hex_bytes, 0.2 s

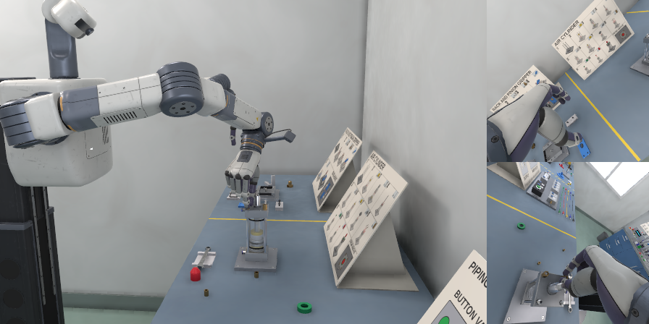R 8 342 1125, 0 100 0, -42 1 -91, 0, tips 18 37 124, 17 56 125, 7 45 63, -10 43 56, -22 42 51. L 6 244 1521, 0 100 0, -97 0 26, 72, tips 15 -4 124, 23 -90 126, 6 -90 125, -10 -40 66, -21 -39 59. Base. Camera 517, 0 20 98, 100 1 0

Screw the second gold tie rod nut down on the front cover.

7F17FF8057FE7FF714FBA8097B68097FF83E80B80080080080080080080080080080080080080080080040F800800800800800800800800800800800800800800800800800800
